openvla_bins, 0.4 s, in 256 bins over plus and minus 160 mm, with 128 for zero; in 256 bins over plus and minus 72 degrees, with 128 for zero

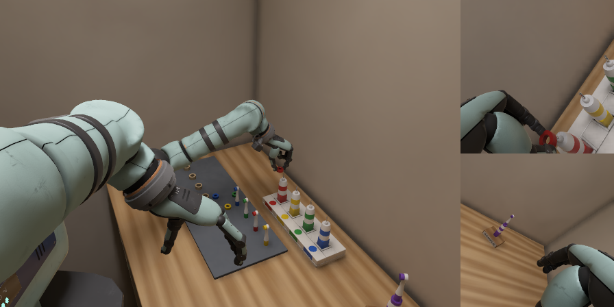R -38 132 501, 1 84 54, 99 4 -9, 81, tips 13 -10 103, 18 89 104, 3 90 105. L 149 40 1096, 1 84 54, -97 14 -20, 8, tips 13 -24 104, 13 -51 106, 6 -38 53. Base. Camera 1586, -2 -84 -54

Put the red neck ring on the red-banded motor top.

128 128 128 128 128 128 255 128 128 128 128 128 128 128 128 128 137 129 131 127 127 127 0 128 128 128 128 128 128 128 128 128 128 128 128
